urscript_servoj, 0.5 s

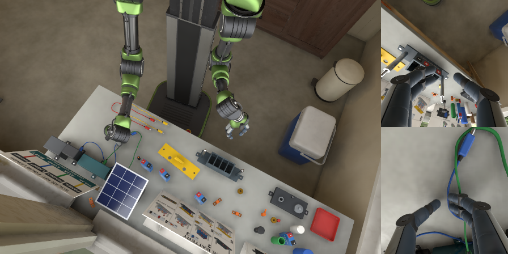R joints -13 15 75 -36 -108 -64, 524 -182 781, 2 -1 -100, 32 95 -1, 14, tips 0 -16 145, 12 15 147, -12 15 147. L joints 20 -18 135 -46 -105 -92, 322 400 941, 21 16 -97, -49 87 3, 34, tips 0 26 146, 12 -25 147, -12 -25 147. Torso joints 657. Base. Camera 842 241 2175, -36 -5 -93, -33 94 8
servoj([-0.2317, 0.2549, 1.3055, -0.6316, -1.8931, -1.1119]) # right
rq_move(227) # right
set_thumb([0.000, -0.016, 0.145]) # right
set_index([0.012, 0.015, 0.147]) # right
set_middle([-0.012, 0.015, 0.147]) # right
servoj([0.3455, -0.3121, 2.3621, -0.7959, -1.8282, -1.6121]) # left
rq_move(187) # left
set_thumb([0.000, 0.026, 0.146]) # left
set_index([0.012, -0.025, 0.147]) # left
set_middle([-0.012, -0.025, 0.147]) # left
set_torso([0.657])
set_base([0.000, 0.000, 0.0000])

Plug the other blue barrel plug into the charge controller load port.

servoj([-0.2408, 0.2639, 1.2780, -0.6227, -1.8833, -1.0930]) # right
rq_move(237) # right
set_thumb([0.000, -0.012, 0.145]) # right
set_index([0.012, 0.011, 0.146]) # right
set_middle([-0.012, 0.010, 0.147]) # right
servoj([0.3454, -0.3113, 2.3612, -0.7958, -1.8283, -1.6121]) # left
rq_move(186) # left
